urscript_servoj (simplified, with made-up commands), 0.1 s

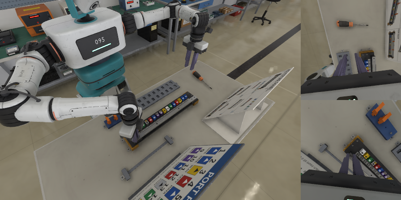R joints 96 28 -104 89 -85 79 -150, 498 -123 81, 0 0 -100, -50 87 0, 14. L joints 106 73 -97 104 -83 97 -65, 421 392 182, 0 0 -100, 99 -12 0, 32. Torso joints 348. Base. Camera 750 -260 679, -47 45 -76, 70 71 -1
right: servoj([1.6684, 0.4850, -1.8137, 1.5483, -1.4775, 1.3740, -2.6167])
right: rq_move(227)
left: servoj([1.8492, 1.2697, -1.6862, 1.8219, -1.4543, 1.6963, -1.1331])
left: rq_move(191)
set_torso([0.348])
set_base([0.000, 0.000, 0.0000])

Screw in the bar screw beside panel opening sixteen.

right: servoj([1.6675, 0.4859, -1.8132, 1.5472, -1.4769, 1.3738, -2.6201])
right: rq_move(255)
set_base([0.000, 0.000, -0.0002])
